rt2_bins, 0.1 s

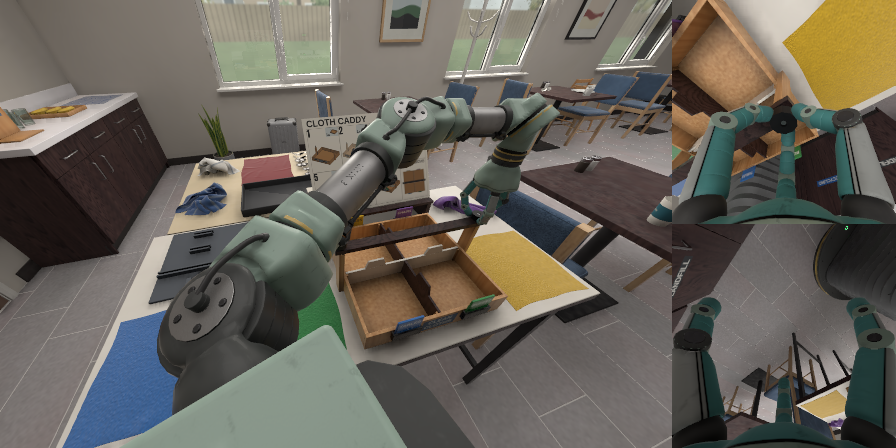R 335 -407 241, 0 0 -100, 0 100 0, 142, tips 0 -82 147, 71 41 147, -71 41 147. L 642 277 177, -1 0 -100, 92 -38 0, 24, tips 0 18 144, 14 -14 144, -22 -6 145. Base. Head 58 40. Camera 70 71 548, 40 65 -64, 85 -53 0

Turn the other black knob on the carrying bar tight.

0 128 128 128 128 128 128 0 128 128 128 128 128 128 128 128 128 128 128 128 128 128 125 239 128 128 128 128 128 128 128 127 128 128 128 128 128 128
